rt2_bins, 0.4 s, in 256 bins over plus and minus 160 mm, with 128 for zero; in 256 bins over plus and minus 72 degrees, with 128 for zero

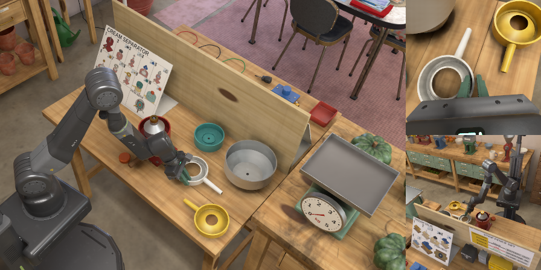R 452 -384 36, 14 -47 -87, -96 -28 0, 15. Base. Camera -333 -876 1423, 56 31 -76, 55 -84 6

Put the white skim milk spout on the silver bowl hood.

0 128 128 128 128 128 128 255 128 128 128
